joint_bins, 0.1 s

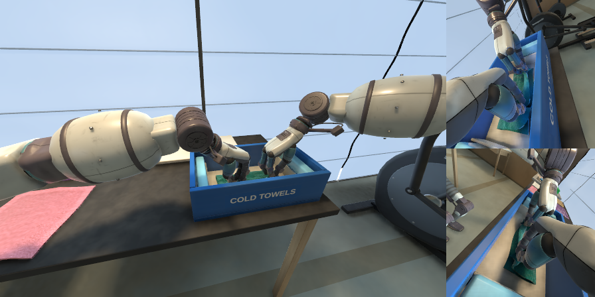R joints -17 116 51 106 137 -62 -66, 661 -288 70, -1 -1 -100, 0 100 -1, 0, tips 22 56 150, 29 67 153, 6 68 153. L joints 125 30 -82 115 75 -60 26, 649 -137 64, 2 -4 -100, -46 89 -4, 0, tips 23 -53 151, 30 -72 154, 7 -67 152. Torso joints 254. Base. Head -11 29. Camera 275 -18 409, 86 -17 -48, -20 -98 0

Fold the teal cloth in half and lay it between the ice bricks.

128 128 128 127 129 127 128 0 128 128 128 128 128 128 128 128 128 129 127 129 125 132 127 123 0 128 128 128 128 128 128 128 128 128 128 128 128 128 128 128
